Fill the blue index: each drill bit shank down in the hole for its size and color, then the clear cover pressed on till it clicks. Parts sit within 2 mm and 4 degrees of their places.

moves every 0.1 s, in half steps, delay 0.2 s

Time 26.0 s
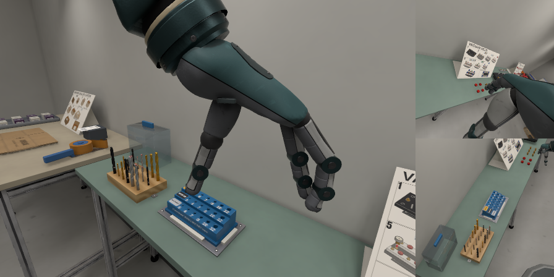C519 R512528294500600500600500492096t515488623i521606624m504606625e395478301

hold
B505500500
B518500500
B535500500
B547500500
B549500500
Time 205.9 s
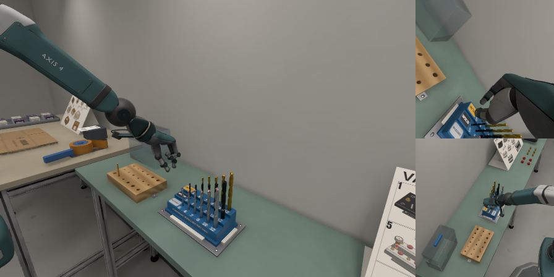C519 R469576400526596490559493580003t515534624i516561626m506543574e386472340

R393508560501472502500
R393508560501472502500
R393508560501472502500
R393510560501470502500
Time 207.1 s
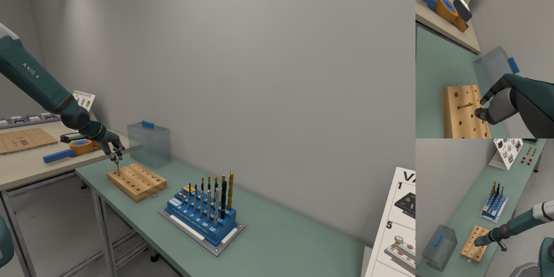C519 R413586431527596504510493599003t515534624i516560626m506543574e375471345

R496528501
hold
hold
R500500500
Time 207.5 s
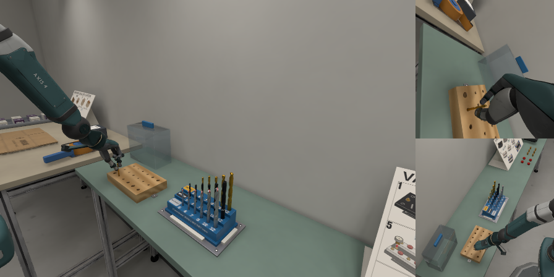C519 R412594431527596504510493599003t515534624i516560626m506543574e378473352

hold
Rt500504500i501494500
hold
Rt500504500i501493499
Rt500504500i501494499
Rt500499500i500497500
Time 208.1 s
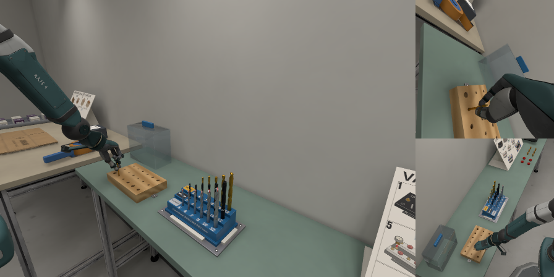C519 R412594431527596504510493599000t515537624i516556626m506543574e378473352

Rt500504498i500495498m500500499
Ri501495498m500500497
Rt501507498i501494498
Rm500500497
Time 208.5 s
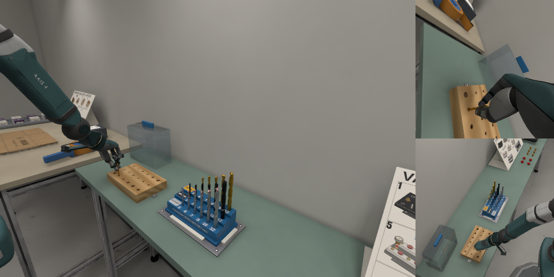C519 R412594432527596505510493599000t515537624i516553626m506543574e378473352

R500496500m500500497
R500492500m500500497
R500486500
R500478500m500500497
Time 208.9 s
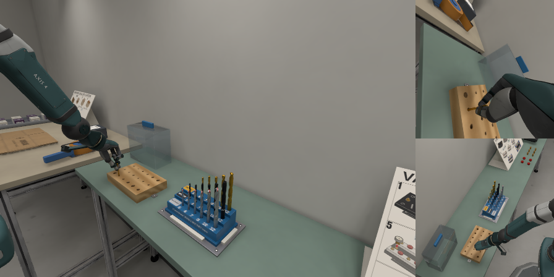C519 R412593432527596505510493599000t515538624i516553626m506543570e378473352

R500464500
R502450499
R513446494500504500500
R528448488500508500500
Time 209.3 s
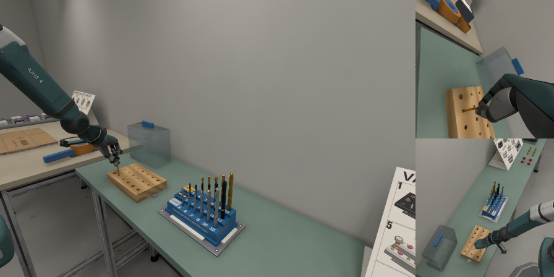C519 R412588432527596505510493599000t515538624i516553626m506543567e376472348

R558456477498516501500
R584464465498522501500
R602474458500526500500
R607480454499528498500
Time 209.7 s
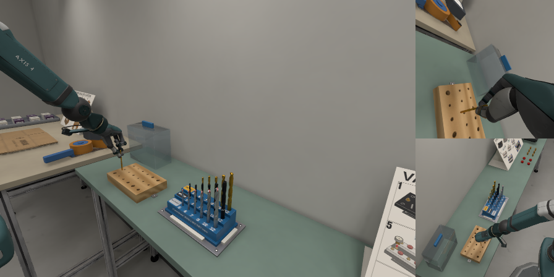C519 R422577427526596501520493598000t515538624i516553626m506543566e374470339

R611486451499528498500
R613490450499528498500
R613492450499526498500
R612490449499526498500
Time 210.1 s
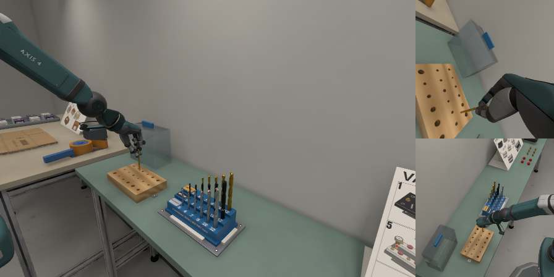C519 R441574419526596497536493593000t515538624i516553626m506543566e376470338

R612492449499526498500
R614492448499524498500
R614494448498524499500
R612498449500522500500
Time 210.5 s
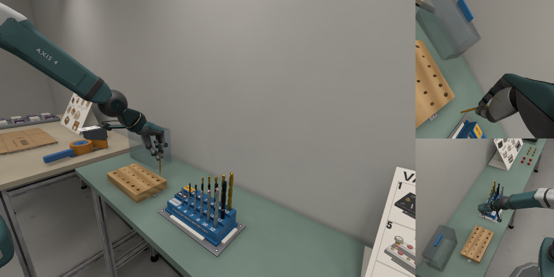C519 R463572410525596493553493585000t515538624i516553626m506543566e382471340

R604504451499520498500
R595512456499518498500
R575522464499512498500
R551530475499508498500
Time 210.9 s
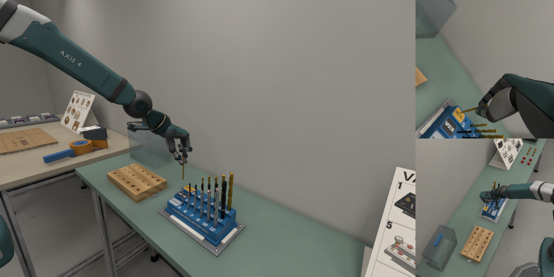C519 R484571401524596488565493576000t515538624i516553626m506543566e392474343

R527530484
R510522493
R501512498
hold
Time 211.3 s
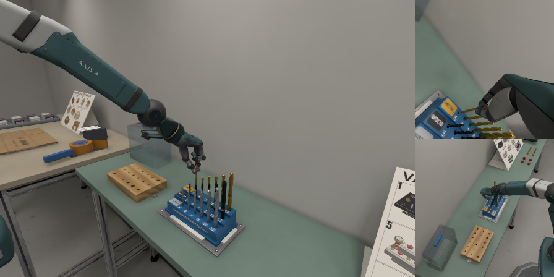C519 R493577397523596487569493573000t515538624i516553626m506543566e400477345

hold
hold
R500504500
R499508502
R501510502
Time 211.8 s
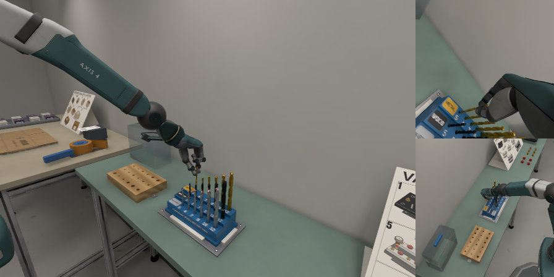C519 R493578397524596487568493573000t515538624i516553626m506543566e401477345

R502508501
R506508500
R506508500
hold
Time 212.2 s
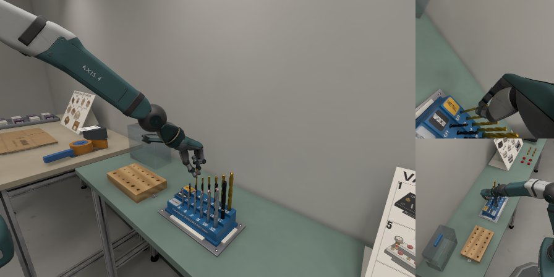C519 R493580397524596487568493573000t515538624i516553626m506543566e401478346

hold
hold
R498508499
R495516497
R494522495
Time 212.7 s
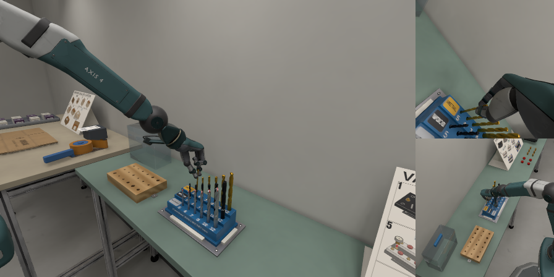C519 R494581397524596487568493573000t515538624i516553626m506543566e402479346

R497522497500502500500
R499520498
R500516500
R500508500500500500500
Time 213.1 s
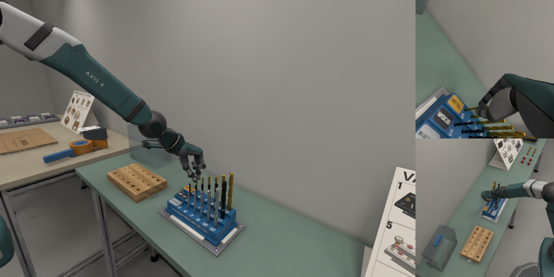C519 R493585396524596487569493572000t515538624i516553626m506543566e404479347

hold
R500502500
hold
hold
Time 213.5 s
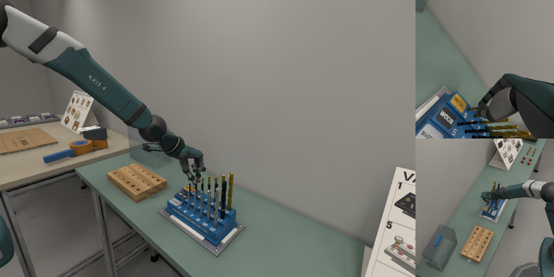C519 R493587396524596487569493572000t515538624i516553626m506543566e405480348

hold
Rt500503499i500497499
Rt500501500i500499500
Rt500498500i500502500
Rt500495500i499504500
Rt500492500i499509499m500500502
Rm500501504
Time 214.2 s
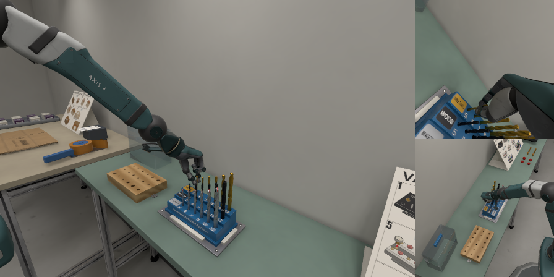C519 R493587396523596487569493572000t515537624i516554626m506543566e405480348

Rt500498500
Ri500502500m500501504
R500492500
R500480500m500500502
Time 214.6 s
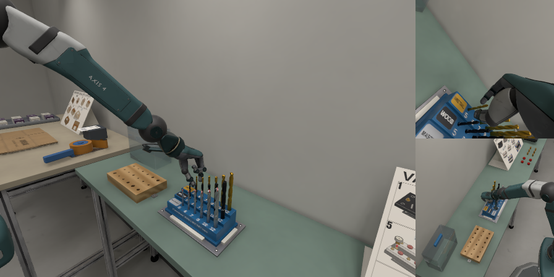C519 R493587396524596487569493572008t515530624i515562625m506544570e405480348

R500460500m500500502
R500436500502504501500
R494416508506506505500
R485404521508506506500m500499501
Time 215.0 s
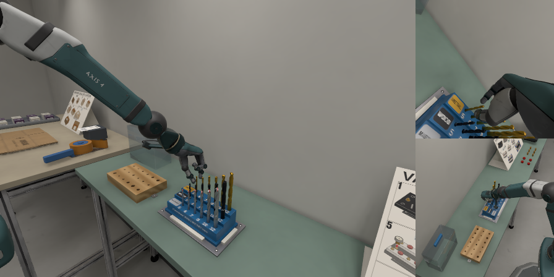C519 R493583396524596487569493572007t515531624i516563625m507544573e403479346

R474406539509504508500
R462420557510500507500
R452440570510498507500
R443458583509496510500
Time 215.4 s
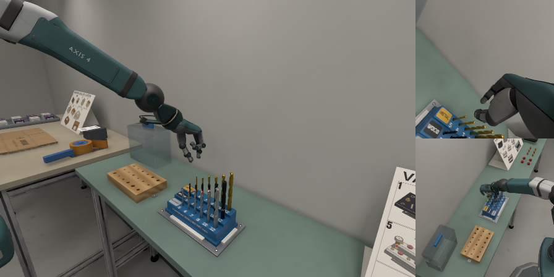C519 R489562402519598492572492569007t515531624i516563625m507543574e392474343

R438476589509494510500
R438488593509492510500
R436494594509494510500
R434498594509494510500
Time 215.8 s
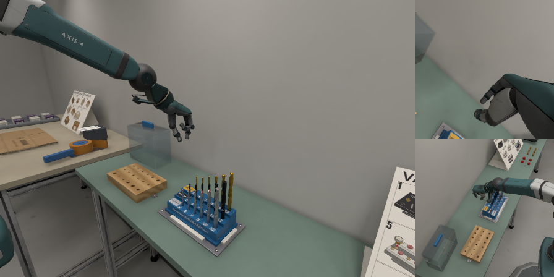C519 R478554419513599499570491571007t515531624i516563625m507543574e389473345

R434500594509494510500
R434500596507494510500
R434500596508494512500
R434500594508496512500
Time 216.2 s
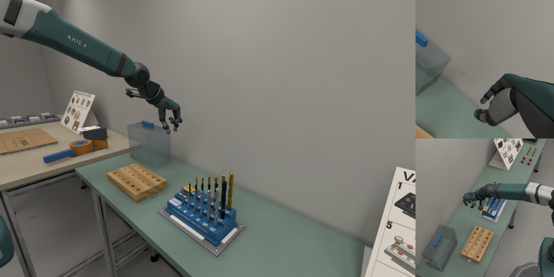C519 R466554435506600505568492573007t515531624i516563625m507543574e388474349

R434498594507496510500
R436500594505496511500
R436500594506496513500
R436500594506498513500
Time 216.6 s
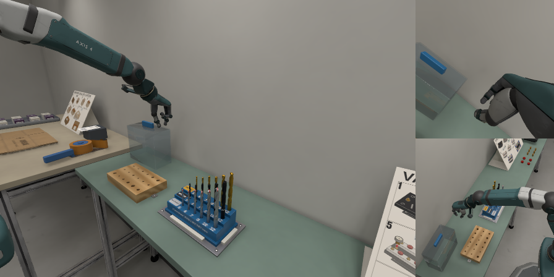C519 R453554455498600509565494575007t515531624i516563625m507543574e389477357

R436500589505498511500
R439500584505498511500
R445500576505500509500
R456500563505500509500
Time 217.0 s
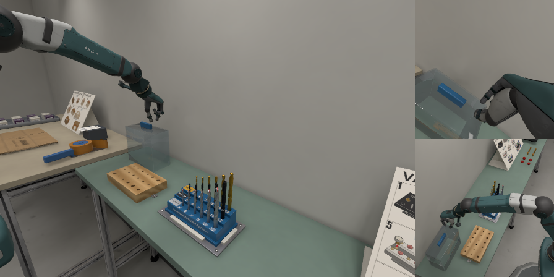C519 R440554474489599512564498577007t515531624i516563625m507543574e389482367

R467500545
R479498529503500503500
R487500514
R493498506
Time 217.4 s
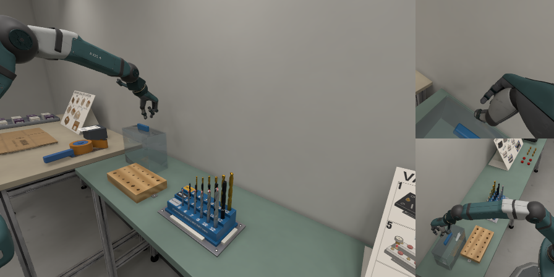C519 R430554487483598514564500577007t515531624i516563625m507543574e388487375

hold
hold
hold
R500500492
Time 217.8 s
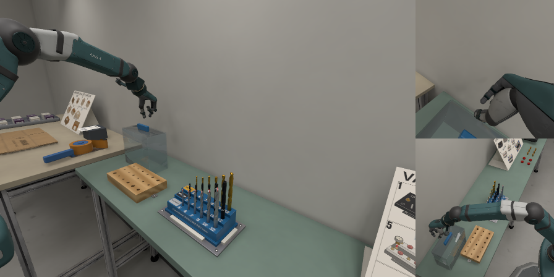C519 R429554489483597515564500577007t515531624i516563625m507543574e388487376

R498500480
R496500464
R494500452
R496498449498500499500
R498498457
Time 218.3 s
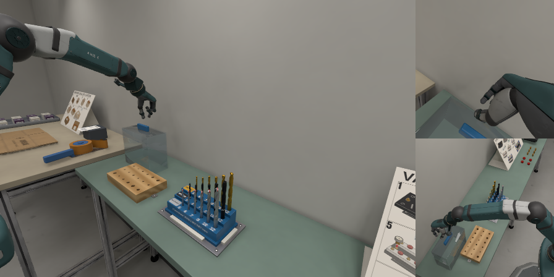C519 R428554485483597515564499577007t515531624i516563625m507543574e387485373

R497500470
R499500482
R500500492
hold
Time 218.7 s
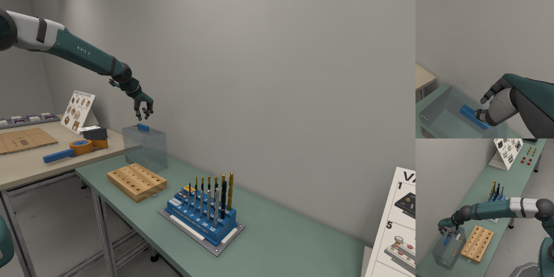C519 R427553476484598514565499576007t515531624i516563625m507543574e385480366

hold
R500514500t500495500i500504500
R499526498
R499540498
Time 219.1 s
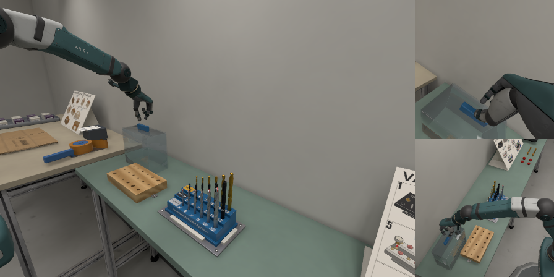C519 R427553475484598514565500576007t515531624i516563625m507543574e385480365

R500544500
R502538499
R502524499
R501512498
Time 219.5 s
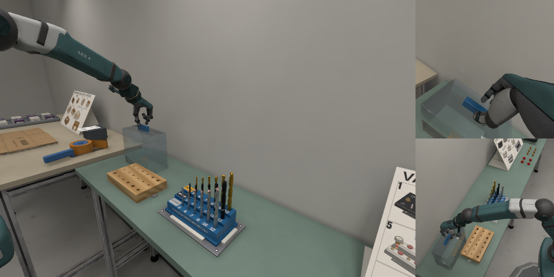C519 R427561475484598514564500576013t515526624i516567625m507543574e385481367

hold
hold
R500500500
Rt500504500i500496500
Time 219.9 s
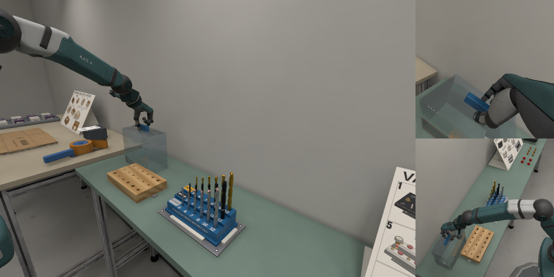C519 R427564475484598514565500576013t515526624i516567625m507543574e386481368

hold
Rt500504500i500495500
Rt500504500i500495500
Ri500495500
Rt500503500i500495500
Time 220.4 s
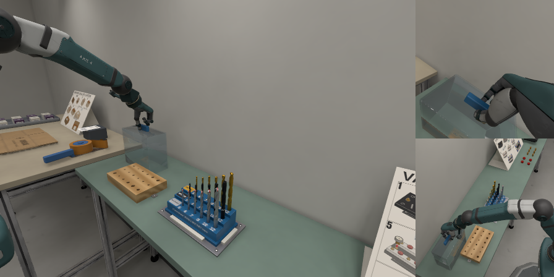C519 R427564475484598514565500576007t515530624i516562625m507543574e386481368

Rt500503500
Rt500501500
Rt500504499i501495498m500500498
Rm500500497
Rt500505499i501493498m500500497
Ri501494499m500500497
R500498500m500500497
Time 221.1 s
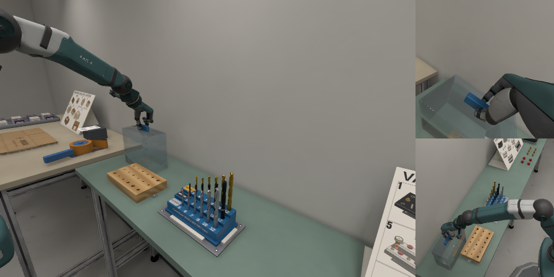C519 R427564475484598514565500576003t515533624i516558625m507543572e386481368

R500492500m500500497
R500484500500500500500
R500472500499498498500
R498462501498494494500
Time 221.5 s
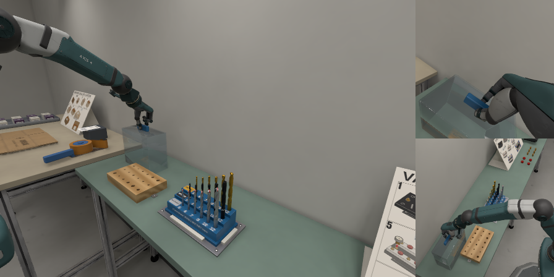C519 R427563475484598514565500576003t515532625i516558626m507543569e386481368

R498450501498490492500
R498446501497488490500
R498450501497486490500
R498456499497484488500
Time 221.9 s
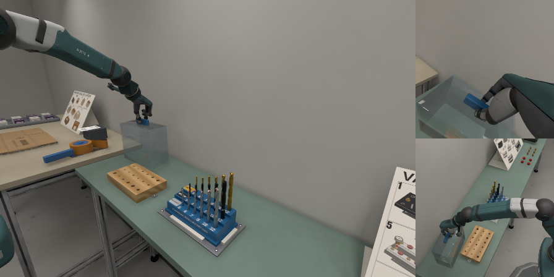C519 R427555475487598512560498580003t515532625i516558626m507543568e385480366

R497466482495480483500
R497474461494476479500
R499482440493474477500
R499490425491474476500t502506498m500501499
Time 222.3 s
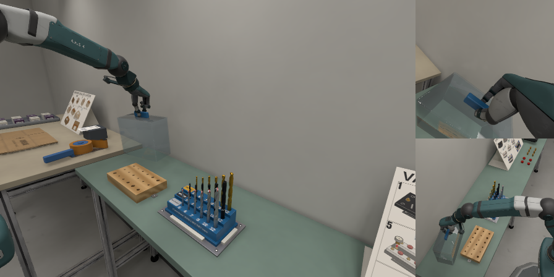C519 R427547472496600508549495587003t515532625i516558626m507543568e383478363

R499498419490474474500
R499502419490474474500
R501508418488474474500
R501512418489476476500
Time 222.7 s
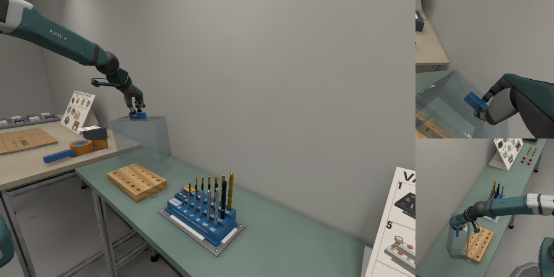C519 R428546457514599504530492595003t516533624i516558626m507544567e379473351

R500514423489478476500
R501512431489480478500
R502510443491484482500
R501508454492488488500
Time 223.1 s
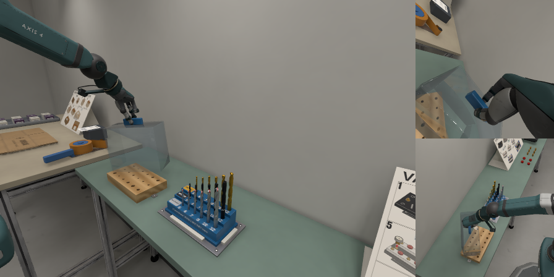C519 R428549441531595501512495599003t516533624i516558626m507544567e374470339

R501506468493492492500
R503504480t499505499
R504506491498502501500
R503510497500506506500
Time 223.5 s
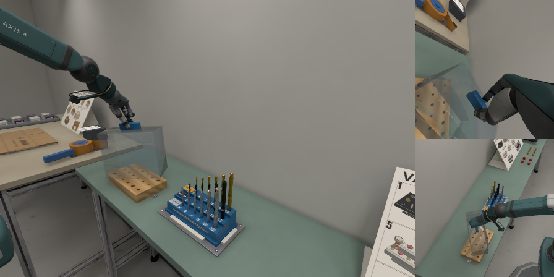C519 R428550432539592499504499600003t516533624i516558626m507544567e370469332

R502514499498510509500
R502512499500510508500
R500510500
R500508500501502502500
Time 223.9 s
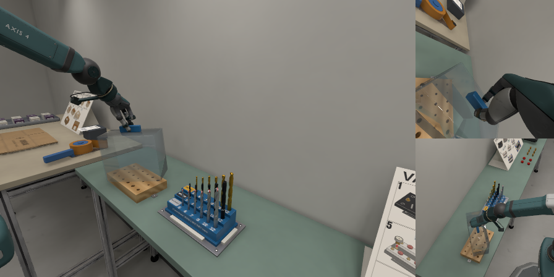C519 R429553431535594497509500600004t516532624i516558626m507544567e371469333

R500506500
R500504500
R500502500
hold
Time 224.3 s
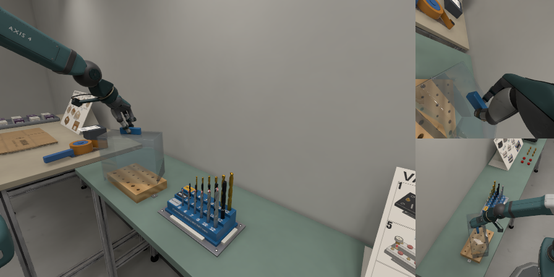C519 R429555431533594497510500599004t516532625i516558626m507544567e371469334

hold
Rt501517495i502484494m500499501
Rt504532486i506470484
Rt506544474i510458471m500500499
Rt506544474i510458471m500500497
R499488498t506544473
R501474498t506544474i510457470m500500497
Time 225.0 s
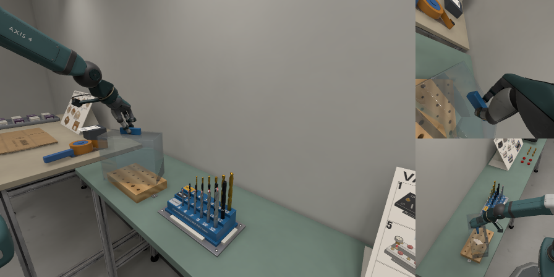C519 R429555431533594497510500599001t516535624i516556625m507544567e371469334

R507456496500502500500t506543474m500501498
R516440489500504500500
R536430475499510498500
R557426458499514498500
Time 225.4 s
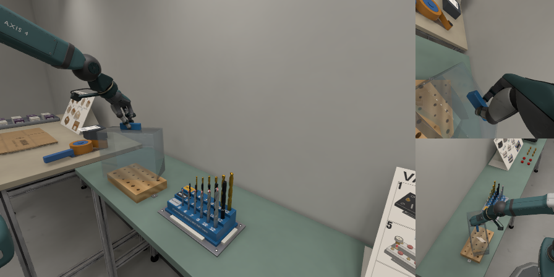C519 R430549431533594496511500599000t516536624i516557626m507545564e370469332

R574432447499520498500
R583444440499522498500
R588452439499524498500
R592458436498524499500
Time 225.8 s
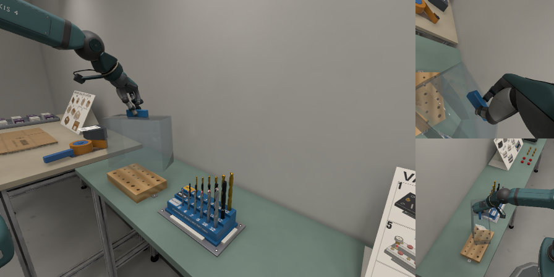C519 R441535422534594493522500597000t516536624i516557626m507545564e368469328

R593462433498524499500
R594464431499524498500
R594464431499524498500
R594464431499524498500
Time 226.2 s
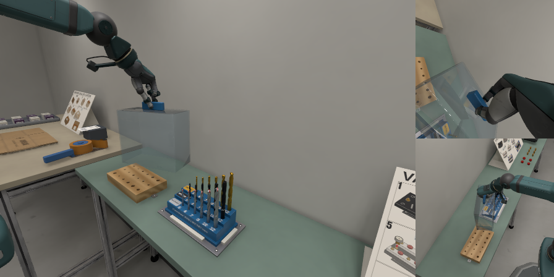C519 R459526410532594487538500592000t516536624i516557626m507545564e369469329

R594464431498522499500
R594464431498522499500
R591466434499520498500
R584468438499518496500
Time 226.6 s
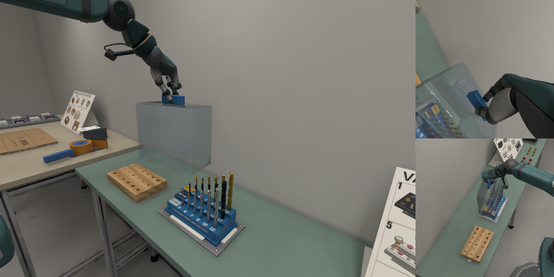C519 R477519397530594481553500585000t516536624i516557626m507545564e374469332

R570474446499514496500
R556478455499512498500
R539486468
R525490480499504498500
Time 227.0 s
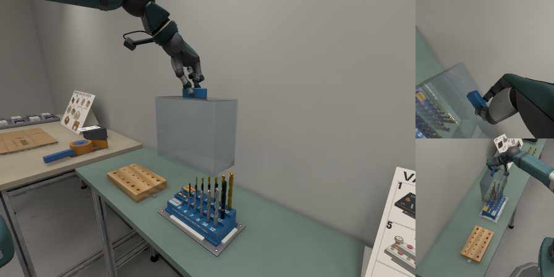C519 R493513386528593478562500578000t516536624i516557626m507545564e382470335

hold
hold
hold
R501498498
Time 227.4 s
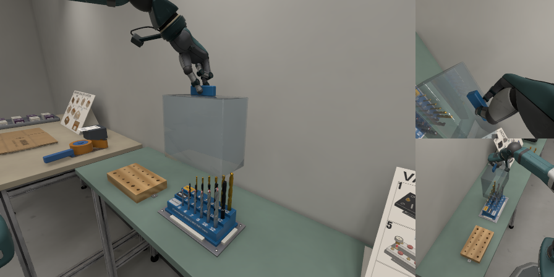C519 R497511383528593476565500576000t516536624i516557626m507545564e386471335

R499498498
R492502502499498498500
R483504507500496494500
R476508511502494491500
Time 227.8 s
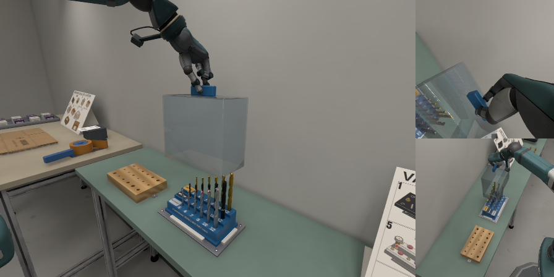C519 R497511383528593476565500576000t516536624i516557626m507545564e386471335

R476514511502494491500
R484526509500496494500
R493540504501498498500
R499558502
